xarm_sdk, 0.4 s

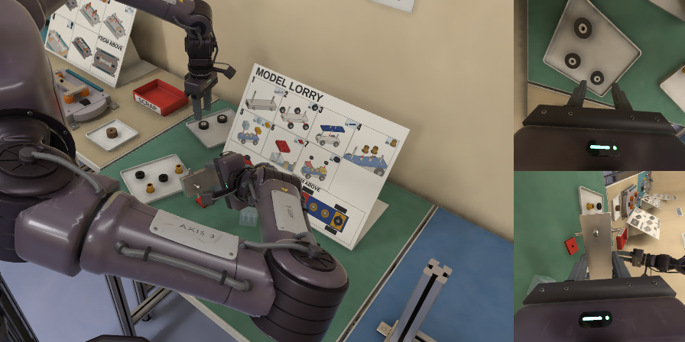R 410 70 129, -12 86 -50, -7 49 87, 44. L 522 407 64, -1 -2 -100, -78 -63 1, 47. Base. Camera 124 -615 807, 37 65 -67, 88 -47 4
right.set_servo_cartesian([409.7, 69.9, 129.2, 120.0, -0.1, -171.9])
right.set_gripper_position(336)
left.set_servo_cartesian([521.6, 406.6, 63.8, 179.2, -0.5, -51.2])
left.set_gripper_position(361)
base.move(0.0, 0.0, 0.0)

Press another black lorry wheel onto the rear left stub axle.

right.set_servo_cartesian([409.1, 69.5, 130.3, 119.8, 0.0, -171.8])
right.set_gripper_position(260)
left.set_servo_cartesian([522.5, 410.8, 61.8, 179.9, -0.2, -50.9])
base.move(-0.1, -0.3, 0.0)
